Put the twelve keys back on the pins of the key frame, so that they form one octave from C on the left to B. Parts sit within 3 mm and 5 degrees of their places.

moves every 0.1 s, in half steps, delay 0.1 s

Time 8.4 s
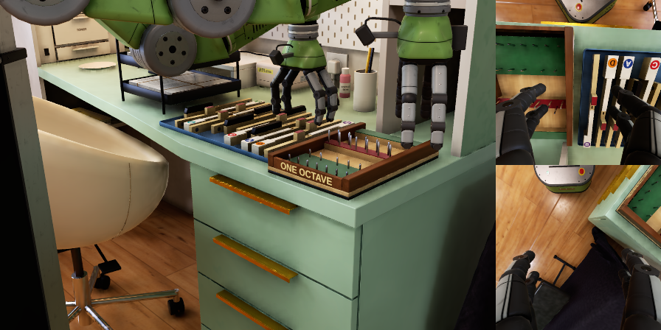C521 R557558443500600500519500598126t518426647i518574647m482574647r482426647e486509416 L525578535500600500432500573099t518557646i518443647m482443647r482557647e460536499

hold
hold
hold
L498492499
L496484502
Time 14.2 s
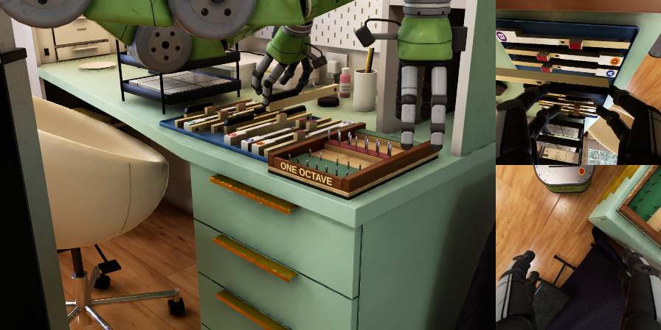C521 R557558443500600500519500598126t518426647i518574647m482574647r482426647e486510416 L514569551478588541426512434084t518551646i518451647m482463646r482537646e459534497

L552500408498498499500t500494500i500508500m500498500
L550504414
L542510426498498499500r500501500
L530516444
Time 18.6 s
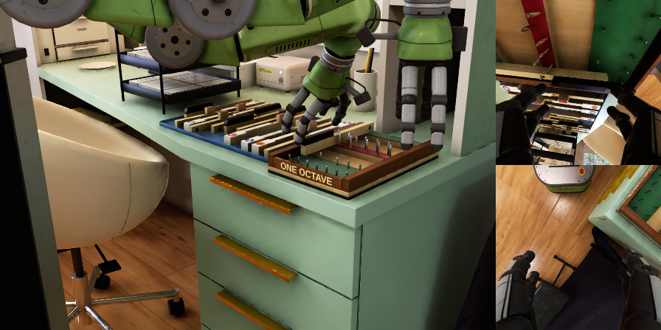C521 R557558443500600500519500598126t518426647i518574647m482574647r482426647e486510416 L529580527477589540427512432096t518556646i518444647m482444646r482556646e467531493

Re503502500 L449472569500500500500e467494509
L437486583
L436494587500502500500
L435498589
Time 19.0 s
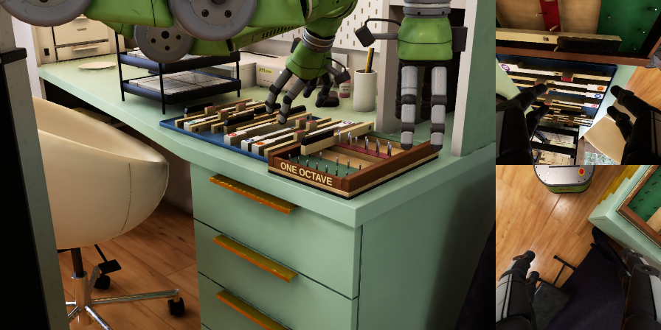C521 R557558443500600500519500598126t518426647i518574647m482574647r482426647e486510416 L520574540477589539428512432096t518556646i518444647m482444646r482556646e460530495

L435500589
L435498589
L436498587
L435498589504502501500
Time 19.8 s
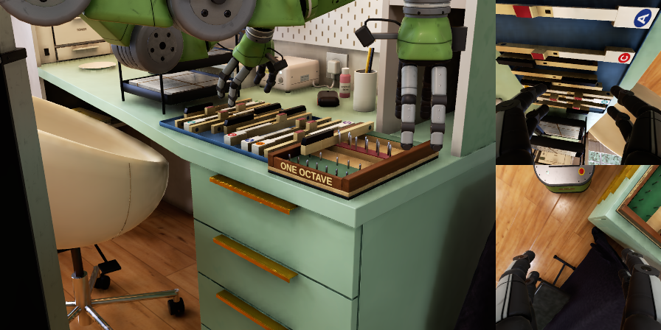C521 R557558443500600500519500598126t518426647i518574647m482574647r482426647e486510416 L494575577478589540426512433096t518556646i518444647m482444646r482556646e454535499

L479526529
L489522514
L495514503
L498506499
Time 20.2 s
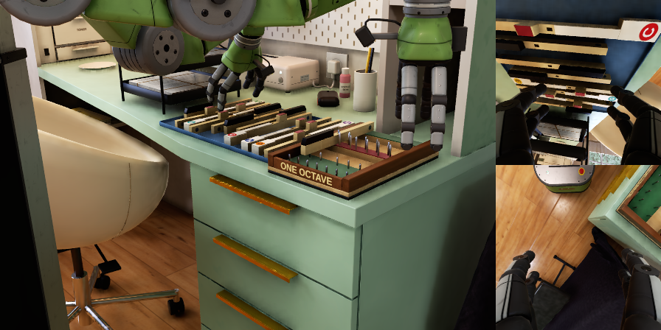C521 R557558443500600500519500598126t518426647i518574647m482574647r482426647e486510416 L488580585477589540426512433096t518556646i518444647m482444646r482556646e454537501

hold
hold
hold
L498512499500502500500t500501500i500498500m500498500r500502500
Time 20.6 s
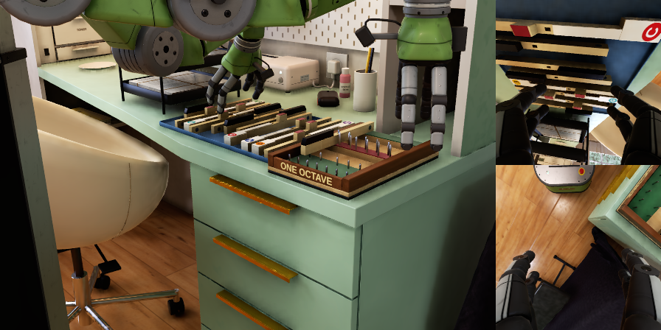C521 R557558443500600500519500598126t518426647i518574647m482574647r482426647e486510416 L488581585477588541426512433096t518556646i518444647m482444646r482556646e454537501

L498528499
L497534497i500499500
L498530499
L498526499
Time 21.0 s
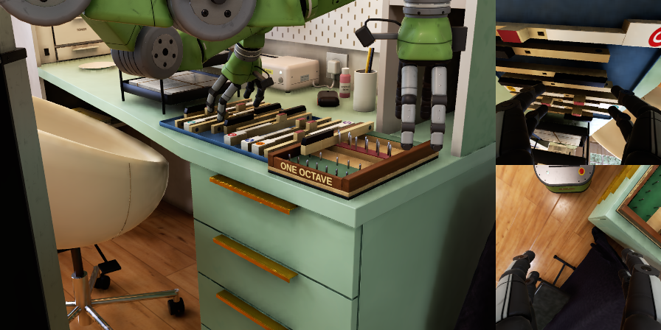C521 R557558443500600500519500598126t518426647i518574647m482574647r482426647e486510416 L488587585478588541426512434098t518557646i518443647m482443646r482557646e453538500

L497522497
L497514497
L498510499
hold
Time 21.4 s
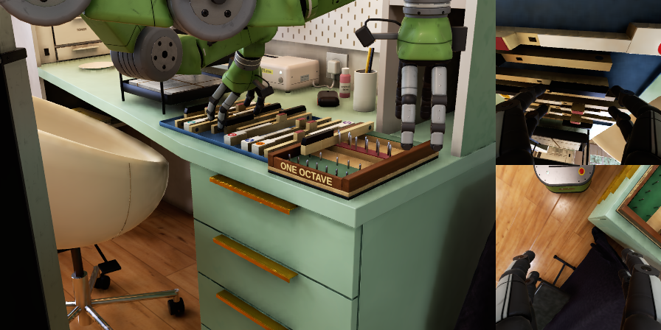C521 R557558443500600500519500598126t518426647i518574647m482574647r482426647e486510416 L488591585478588541426512434098t518557646i518443647m482443646r482557646e453539500

hold
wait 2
Lt500496500i500502500m500503500r500497500
Lt500491500i500508500m500509500r500491500
Lt500497500i500501500m500502500r500498500
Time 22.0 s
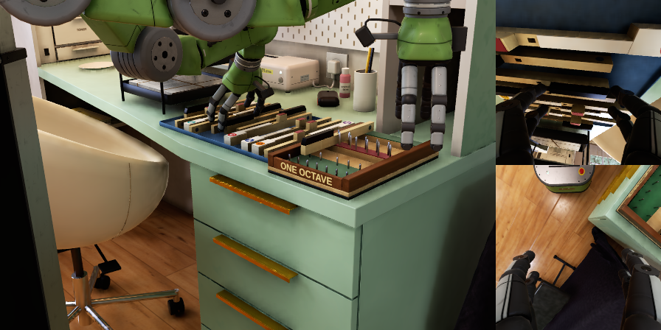C521 R557558443500600500519500598126t518426647i518574647m482574647r482426647e486510416 L488591585478588541426512434095t518555646i518444647m482444646r482556646e453539500

Lt500494501i500510501m500510501r500490501
Lt500486500i500523499m500522499r500478499
Lt500476498i500536496m500536496r500464496
Lt500476497i500535495m500529495r500470495
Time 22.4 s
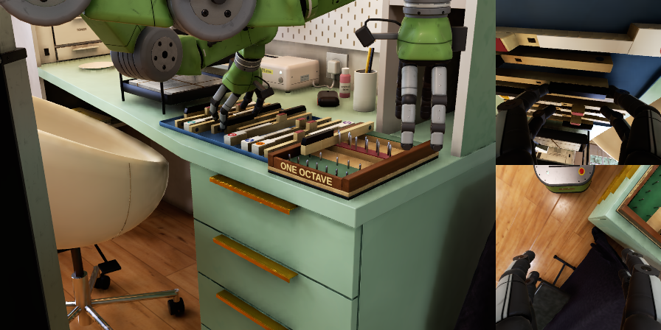C521 R557558443500600500519500598126t518426647i518574647m482574647r482426647e486510416 L488591585478588541426512434083t518550647i518450647m482461647r482539647e453539500

L498492499t500472496i500537494m500520495r500480495
L498482499t500478498i500528496m500499500r500501500
L498468499t500483499i500522498m500488503r500512503
L497456497t500487499i500518499m500483504r500517504
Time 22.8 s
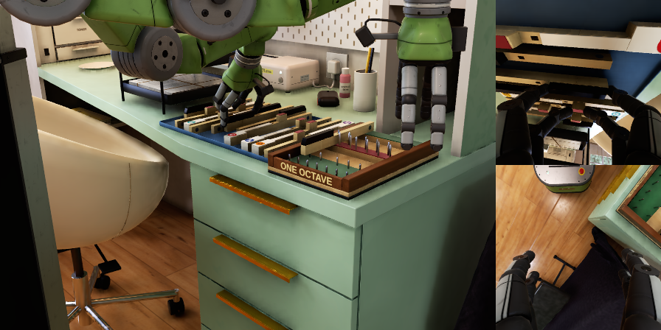C521 R557558443500600500519500598126t518426647i518574647m482574647r482426647e486510416 L488589585478588541426512434083t518548647i518450647m482482643r482518643e453539500

L499436494t500489500i500515500m500485503r500515503e505496507
L504422488t500491500i500512500m500489502r500512502e508492506
L521422468t500492500i500511500m500492501r500509501
L537436445t500493500i500510500m500494500r500506500
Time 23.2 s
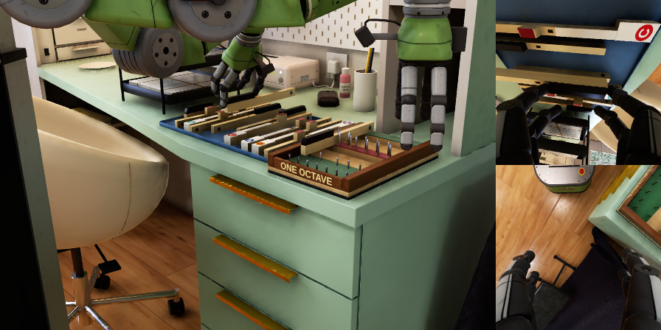C521 R557558443500600500519500598126t518426647i518574647m482574647r482426647e486511416 L489576583478588541426512434084t518549646i518449647m482464647r482536647e454537500

L551464425t500494500i500509500m500495500r500505500
L558484416t500495500i500508500m500496500
L558496413m500497500r500503500
L559500412498498499500i500508500
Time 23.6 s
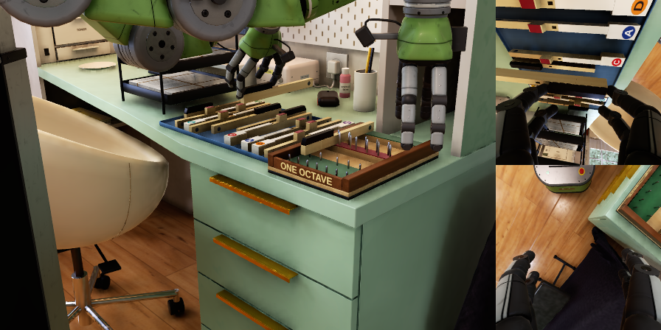C521 R557558443500600500519500598126t518426647i518574647m482574647r482426647e486510416 L501569568478588542426512434084t518549646i518448647m482459647r482541647e455534498

L559500412m500498500r500502500
L559500412t500494500i500509500m500500499r500500499
L559500412t500493500i500511500m500502500r500498500
L559498412498498499500t500492500i500513500m500504500r500495500
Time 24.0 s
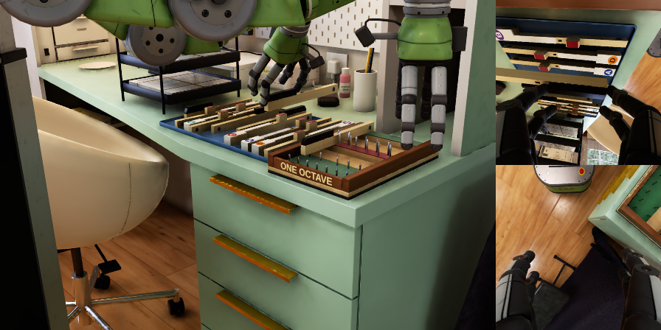C521 R557558443500600500519500598126t518426647i518574647m482574647r482426647e486510416 L513569550477588541426512434084t518549646i518448647m482458646r482542646e457531496

L559498412i500512500r500497500
L559500412t500493500i500510500m500501500r500499500
L557502418t500494500i500509500m500498500r500502500
L551504425m500497500r500503500
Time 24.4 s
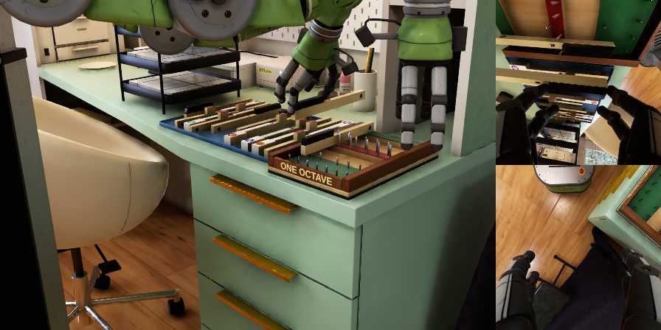C521 R557558443500600500519500598126t518426647i518574647m482574647r482426647e486510416 L526569532477588541427512433084t518549646i518449647m482461647r482539647e464526494

L538512441t500495500i500508500r500503500
L524518461m500498500
L511520480m500498500r500502500
L501516493
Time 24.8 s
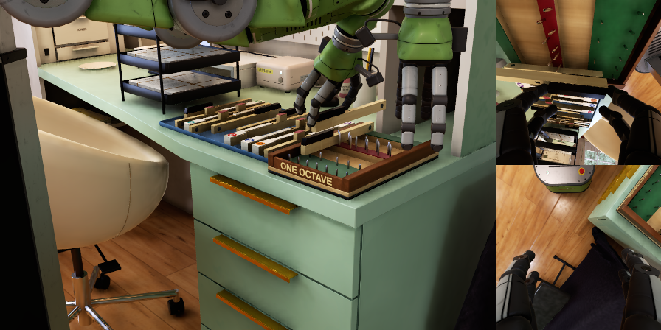C521 R557558443500600500519500598126t518426647i518574647m482574647r482426647e486510416 L534572521477588541427512433085t518549646i518448647m482458647r482542647e471524492

L497508497t500494500i500509500m500501500r500499500
Lt500492500i500511500m500503500r500497500
L498498499t500491500i500513500m500505500r500495500
Lt500492500i500512500m500503500r500497500
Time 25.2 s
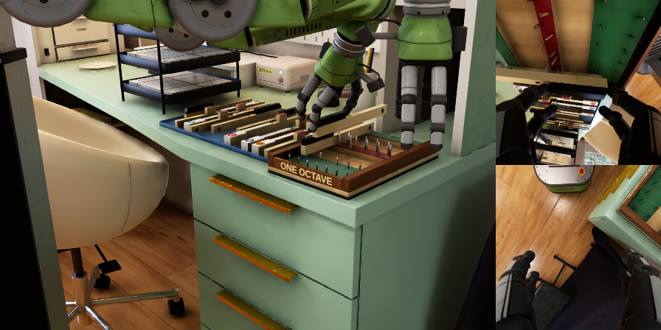C521 R557558443500600500519500598126t518426647i518574647m482574647r482426647e486510416 L534574521477589540427512433084t518549646i518449647m482459647r482541647e471525492

Lt500493500i500510500m500499500r500501500
L497504500500498500500t500494500i500509500
L494510501i500508500m500497500r500503500
L496514499t500495500
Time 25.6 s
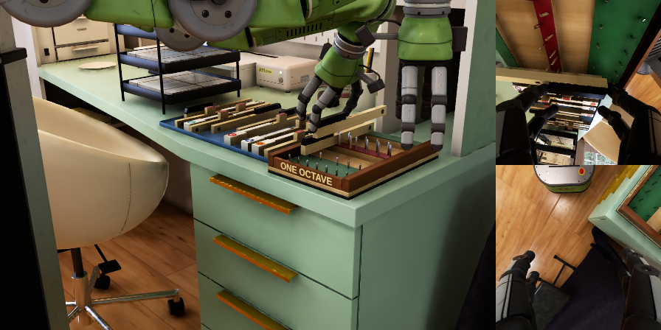C521 R557558443500600500519500598126t518426647i518574647m482574647r482426647e486510416 L534575521477589540427512432084t518549646i518448646m482459647r482541647e471525492

L498516499498500499500m500498500r500502500
L498516499i500507500r500502500
L498518499
L497520497t500494500i500509500m500501500r500499500
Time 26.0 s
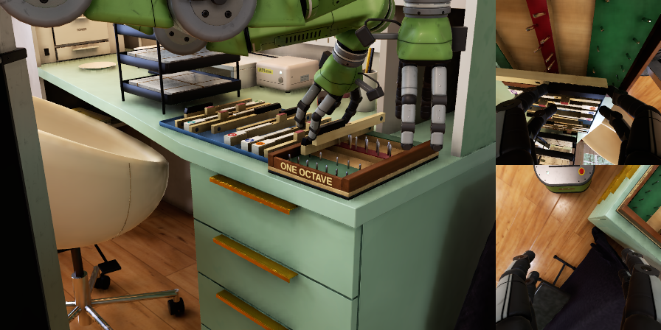C521 R557558443500600500519500598126t518426647i518574647m482574647r482426647e486510416 L534579521477589539427511432085t518549646i518448646m482457647r482543647e471526492

L497522497t500493500i500511500m500503500r500497500
L498516499t500492500i500512500m500504500r500496500
L498514499m500502500
L498510499t500493500i500510500m500499500r500500499
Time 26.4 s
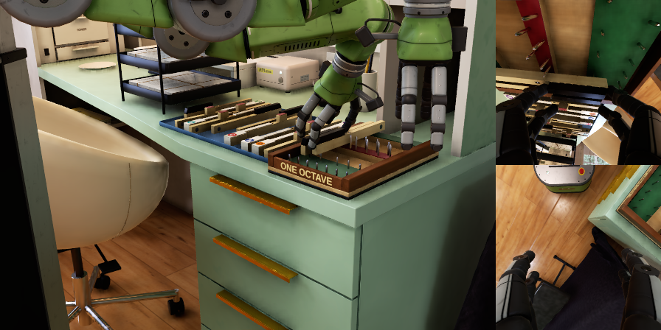C521 R557558443500600500519500598126t518426647i518574647m482574647r482426647e486510416 L534583521477589539427511432084t518549646i518449646m482460647r482540647e471528492

L498506499t500494500i500509500r500502500
L498502499i500508500m500498500
Lt500495500m500498500
Lm500498500r500502500
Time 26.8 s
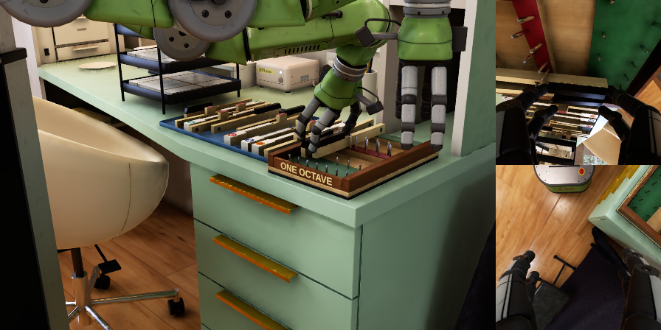C521 R557558443500600500519500598126t518426647i518574647m482574647r482426647e486510416 L534585521477589539427511432084t518549646i518448646m482459647r482541646e471528492

L496498499i500507500
hold
hold
L498498499t500494500i500509500m500501500r500499500
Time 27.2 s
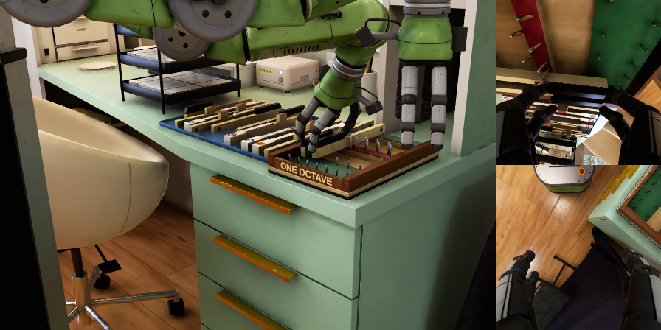C521 R557558443500600500519500598126t518426647i518574647m482574647r482426647e486510416 L534585521477589539427511432085t518549646i518448646m482457647r482543646e471529492

Lt500496500i500506500r500499500
Lt500499500i500501500m500501500
Lt500501500i500499500m500499500r500501500
Lt500502500i500498500m500498500r500502500
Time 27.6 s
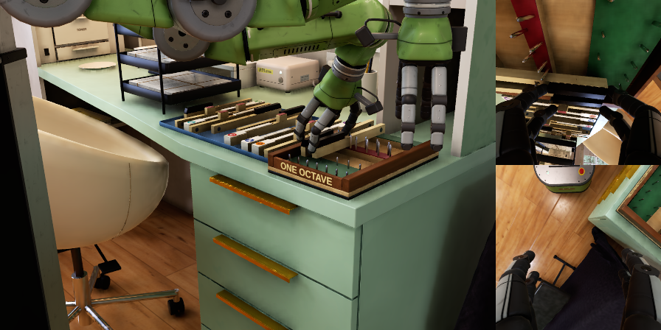C521 R557558443500600500519500598126t518426647i518574647m482574647r482426647e486510416 L534585521477589539427511432086t518549646i518448646m482458647r482543646e471529492

Lt500502500i500498500m500496500r500503500
Lt500503500i500497500m500496500r500503500
Lt500506500i500494500m500490500r500510500
Lt500505500m500489500r500511500
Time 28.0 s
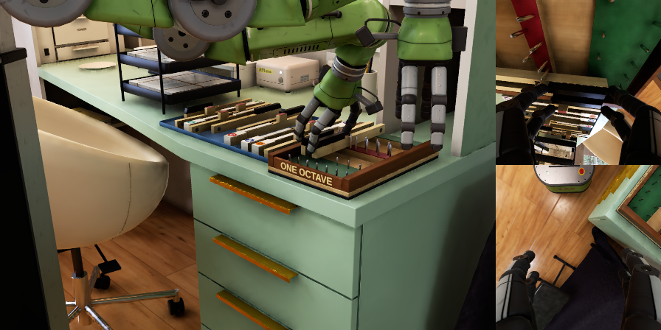C521 R557558443500600500519500598126t518426647i518574647m482574647r482426647e486510416 L534585521477589539427511432092t518553646i518445646m482454647r482546646e471529492

Li500498500
Lt500500501i500502500
Lt500499500r500501500
hold
L498496499
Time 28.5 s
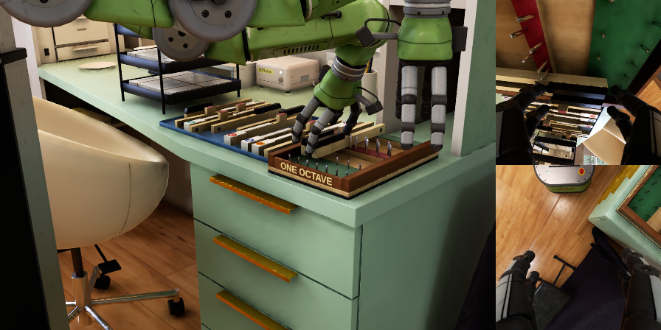C521 R557558443500600500519500598126t518426647i518574647m482574647r482426647e486510416 L534585521477589539427511432097t518556647i518443646m482444647r482556646e471529492

L498490499
L498480499
L496464499
L490454510
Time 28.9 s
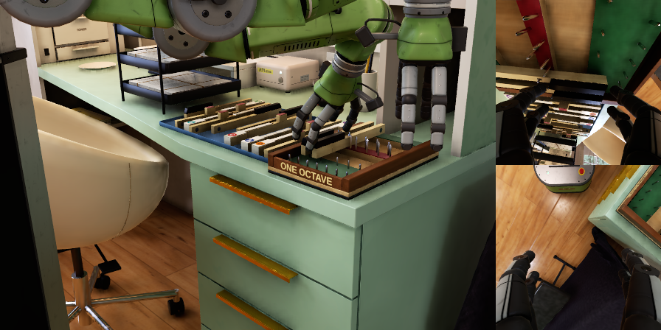C521 R557558443500600500519500598126t518426647i518574647m482574647r482426647e486510416 L534582521477589539427511432096t518555646i518443646m482444647r482556646e471528492

L469456534
L449466562
L437480577502500501500
L433492585
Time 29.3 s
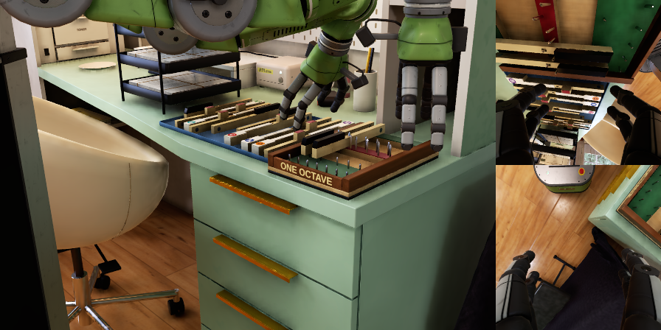C521 R557558443500600500519500598126t518426647i518574647m482574647r482426647e486510416 L527574530478589539427511432096t518555646i518443646m482444647r482556646e466526493

L431498588
L432500586
L430500585
L430498585
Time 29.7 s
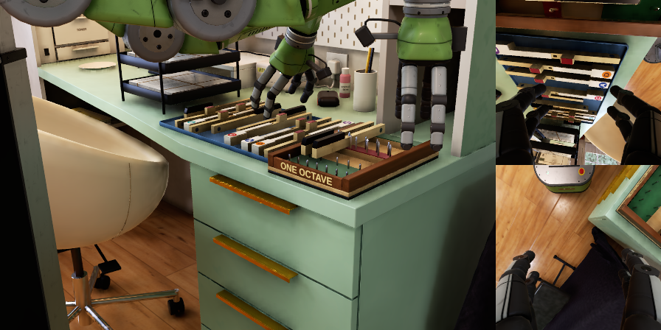C521 R557558443500600500519500598126t518426647i518574647m482574647r482426647e486510416 L513574549477589539427511432096t518555646i518443646m482444647r482556646e457529495

L431498588502502501500
L432498586
L432498586
L431498588
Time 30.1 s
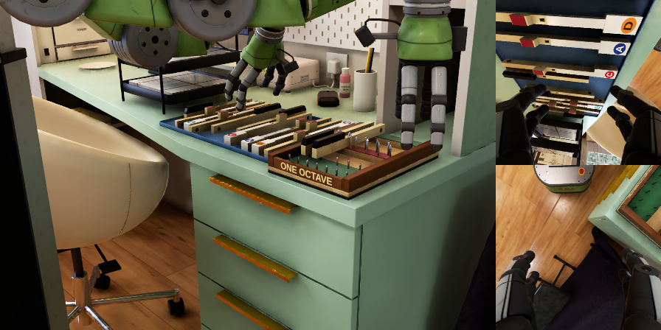C521 R557558443500600500519500598126t518426647i518574647m482574647r482426647e486510416 L498574567477589539427511433096t518555646i518443646m482444647r482556646e453532496

L431498588
L432498586
L432498586503502500500
L432500586
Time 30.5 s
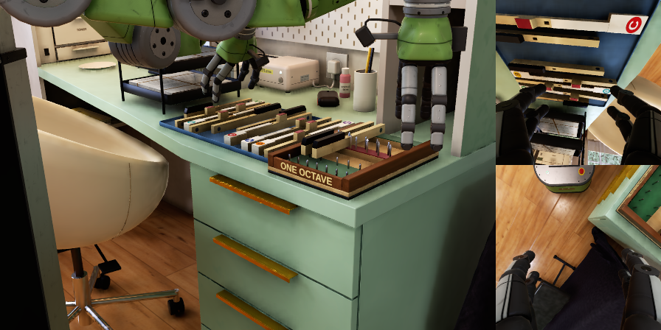C521 R557558443500600500519500598126t518426647i518574647m482574647r482426647e486510416 L484574586477589539427511433096t518555646i518443646m482444647r482556646e453533500

L431500588
L433500588
L437504583
L442508574
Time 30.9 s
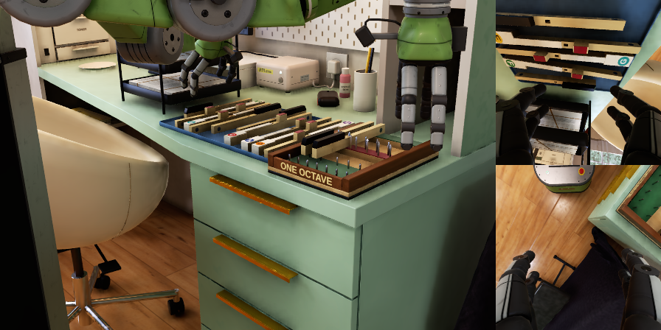C521 R557558443500600500519500598126t518426647i518574647m482574647r482426647e486510416 L470574605478589540426511433096t518555646i518443646m482444647r482556646e454533509

L457520555
L472526534
L486524517
L495516506503500500500
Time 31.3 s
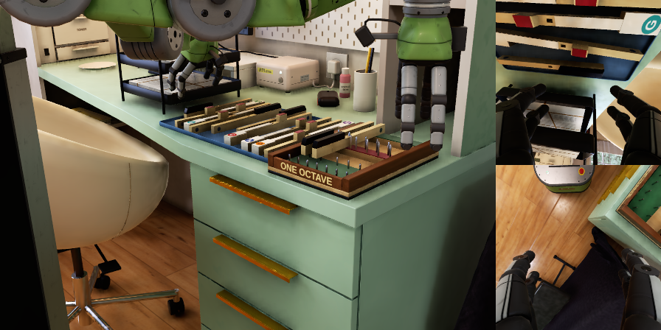C521 R557558443500600500519500598126t518426647i518574647m482574647r482426647e486510416 L461579615477589540426511433096t518555646i518443646m482444647r482556646e453533516

L497510500
L498502499
hold
hold
L498512499t500502500i500499500m500498500r500502500
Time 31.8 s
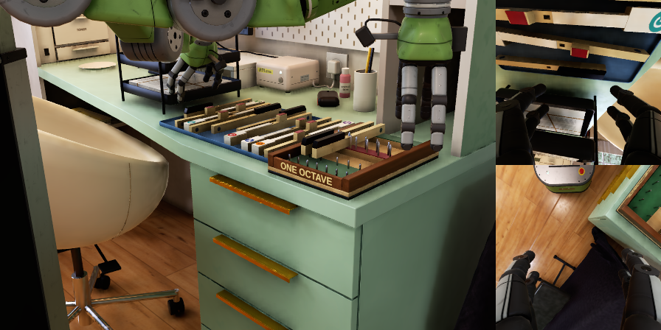C521 R557558443500600500519500598126t518426647i518574647m482574647r482426647e486510416 L461581616477589541426512434096t518555646i518443646m482444647r482556646e453534516

L498526499500502500500
L498534499
L498530499
L498526499
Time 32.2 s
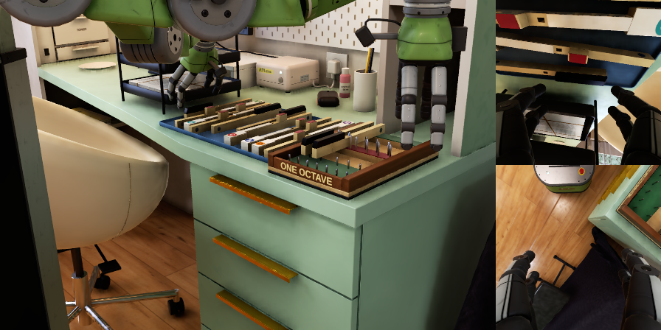C521 R557558443500600500519500598126t518426647i518574647m482574647r482426647e486510416 L461586616478589541426511434098t518557646i518443646m482443647r482557647e453535516

L497522497
L497514497
L498510499
L498504499
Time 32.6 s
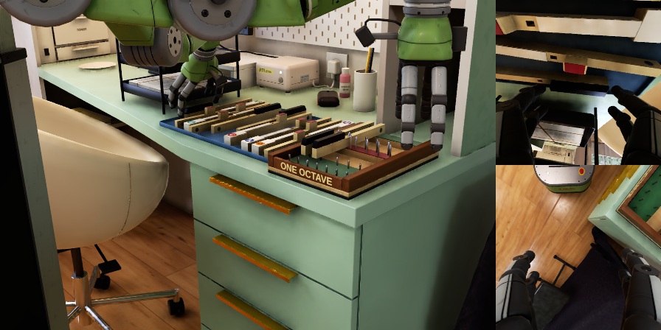C521 R557558443500600500519500598126t518426647i518574647m482574647r482426647e486510416 L461591616478589541426511434099t518557646i518443646m482443647r482557646e453536516

hold
hold
Lt500493500i500507500m500505500r500494500
Lt500489500i500511500m500511500r500489500
Lt500496501i500506501m500504501r500495501
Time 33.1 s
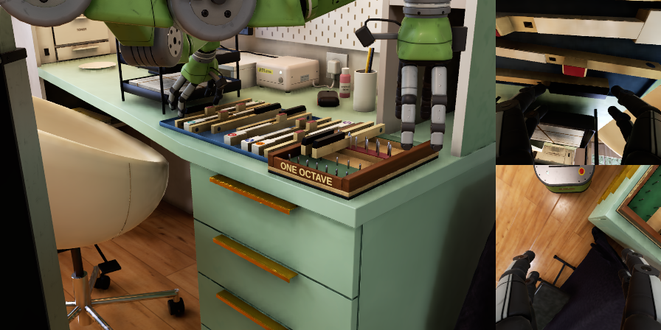C521 R557558443500600500519500598126t518426647i518574647m482574647r482426647e486510416 L461591616478589541426512434096t518556646i518444646m482443647r482556646e453536516

Lt500491501i500515501m500514501r500486501
Lt500482499i500528498m500525498r500474498
Lt500475497i500535495m500533495r500467495
L498496499
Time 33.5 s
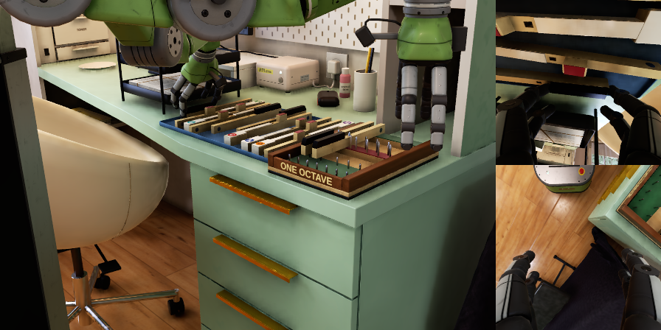C521 R557558443500600500519500598126t518426647i518574647m482574647r482426647e486510416 L461591616478589541426512434083t518550647i518451647m482460647r482539647e453536516

L498488499t500474497m500510497r500490497
L498474499t500480498i500526497m500494501r500506501e502504501
L498460499t500484499i500521498m500486503r500514503
L501442496t500487499i500517499m500484503r500516503
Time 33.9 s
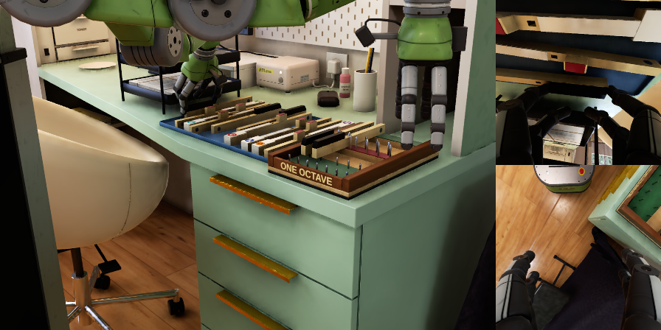C521 R557558443500600500519500598126t518426647i518574647m482574647r482426647e486511416 L461589616478588541426512434082t518549647i518450647m482480643r482519643e453536516

L504420493t500490500i500515500m500487502r500513502
L515420476t500492500i500513500m500490501r500510501
L535432451t500493500i500512500m500493501r500507501
L553456429i500511500m500494500r500506500
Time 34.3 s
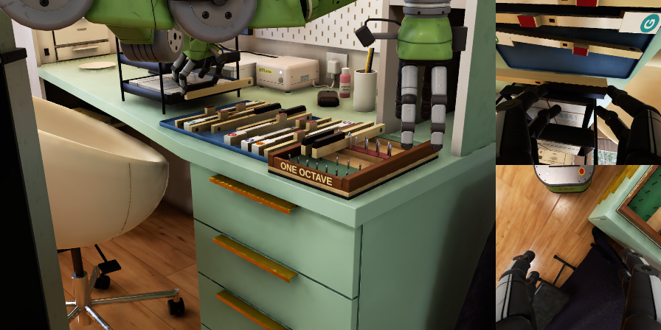C521 R557558443500600500519500598126t518426647i518574647m482574647r482426647e486511416 L463575613478588541426512434084t518549647i518449647m482463647r482536646e453534515

L563480417t500494500i500510500
L565494414500498500500i500509500m500497500r500503500
L565500414m500498500r500502500
L565502411t500493500i500510500m500499500r500501500
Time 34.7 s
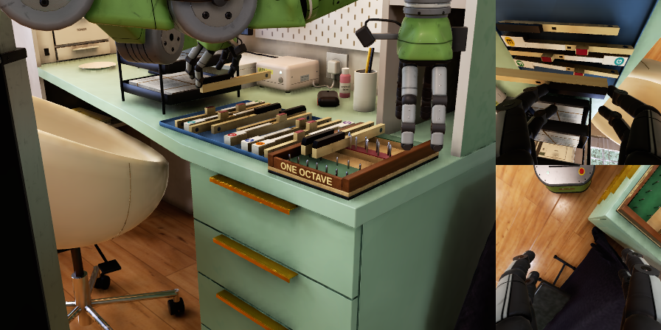C521 R557558443500600500519500598126t518426647i518574647m482574647r482426647e486511416 L476569597477588541426512434084t518549647i518449647m482458647r482541646e454533506

L565500411t500491500i500513500m500503500r500497500
L565498411t500490500i500515500m500505500r500495500
L567500412i500516500m500505500r500495500
L567502412t500491500i500514500m500502500r500498500
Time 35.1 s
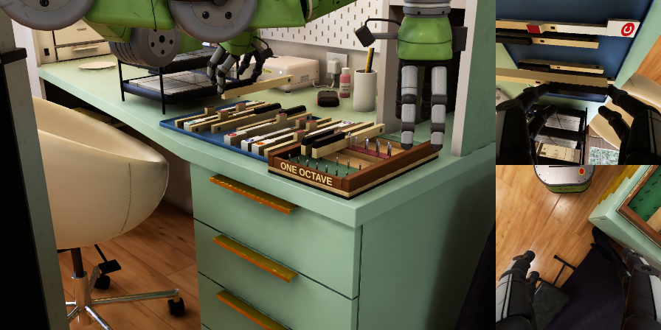C521 R557558443500600500519500598126t518426647i518574647m482574647r482426647e486511416 L490569579477588542426512434084t518549647i518449647m482459647r482540647e453532498

L567502412t500492500i500512500m500499500r500501500
L565502411498498499500t500493500i500511500m500497500r500503500
L565500411i500510500m500496500r500504500
L565500411t500494500i500509500m500496500
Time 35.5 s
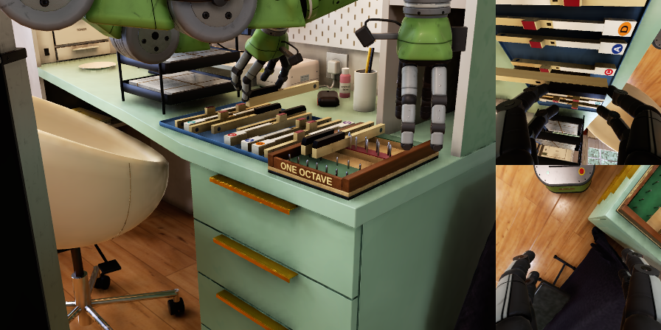C521 R557558443500600500519500598126t518426647i518574647m482574647r482426647e486511416 L504569561477588541426512434084t518549647i518449647m482460647r482539647e454530496

L567500412r500503500
L567500412
L567500412t500492500i500512500m500502500r500498500
L565500411t500490500i500516500m500505500r500495500
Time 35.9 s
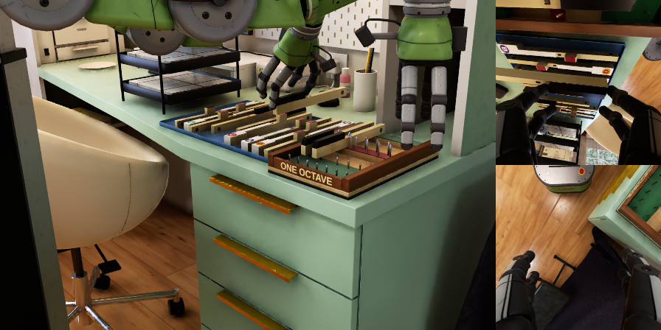C521 R557558443500600500519500598126t518426647i518574647m482574647r482426647e486511416 L518569543477588541427512433084t518549647i518449647m482457647r482542647e459526495

L565498411t500489500i500517500m500507500r500493500e553480489
L564500413i500515500m500504500r500496500e557484487
L560502417t500491500i500513500m500500499r500501500
L550508430498498499500t500492500i500511500m500497500r500503500
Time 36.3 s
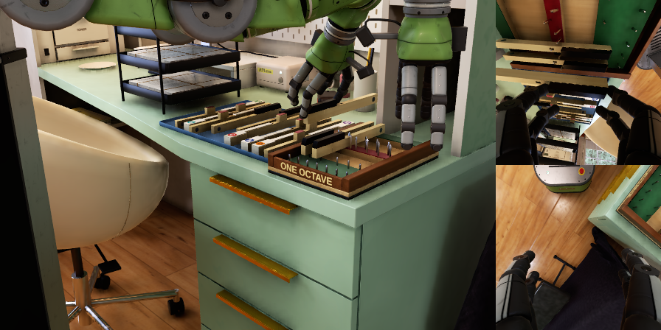C521 R557558443500600500519500598126t518426647i518574647m482574647r482426647e486511416 L532569525477588541427512433084t518549647i518449647m482462647r482537647e470522493

L536516449t500493500i500510500m500495500r500504500
L521520468r500504500
L507520485t500494500i500509500m500497500
L500514497m500498500r500503500
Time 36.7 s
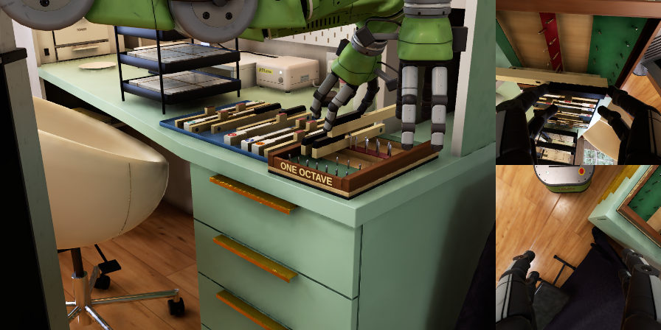C521 R557558443500600500519500598126t518426647i518574647m482574647r482426647e486511416 L541573514476588541427511432084t518549647i518449647m482458647r482540647e478520490

Lr500501500
Lt500492500i500512500m500502500r500498500
Lt500490500i500515500m500505500r500495500
Lt500489500i500516500m500506500r500494500
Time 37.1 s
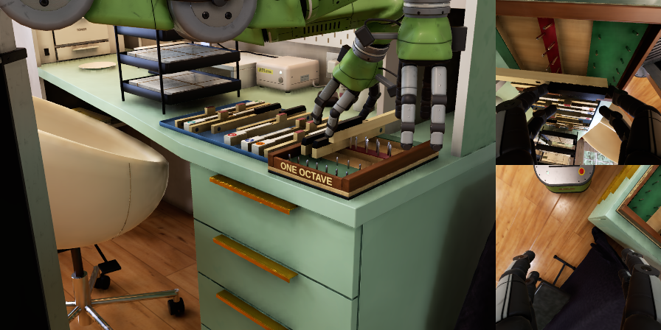C521 R557558443500600500519500598126t518426647i518574647m482574647r482426647e486511416 L541575514476588540427512432084t518549647i518449647m482457647r482542647e478521490

L497500497t500490500i500514500m500503500r500497500
L497502497500502497500t500492500i500512500m500499500r500501500
L497506497t500493500i500511500m500497500r500503500
L497512497i500510500m500496500r500504500
